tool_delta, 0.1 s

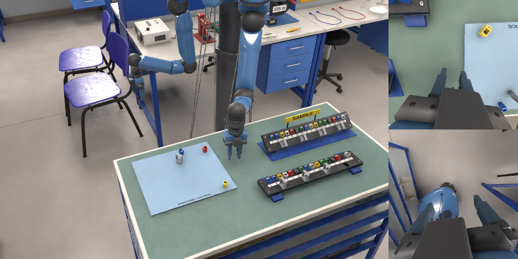R -361 1155 1809, 0 100 0, -52 0 85, 94. L 147 1071 1158, -2 99 -12, -99 -4 -15, 32. Base. Camera 1148, -2 62 78, 100 3 0

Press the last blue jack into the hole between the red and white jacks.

R500500500 L471558504498498532500 B500500500
